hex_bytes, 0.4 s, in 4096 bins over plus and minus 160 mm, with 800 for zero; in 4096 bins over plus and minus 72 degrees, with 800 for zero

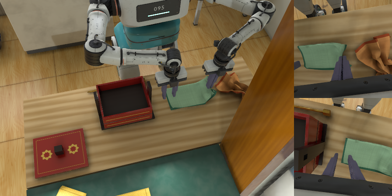R 108 1165 784, 0 100 0, 96 0 29, 36. L 304 1168 842, -10 99 -2, 95 10 28, 2. Base. Camera 1227, 0 84 55, 100 -1 0

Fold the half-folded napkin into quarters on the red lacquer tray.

808811818800800800B718037FC8057FB7FD801FF6800800800
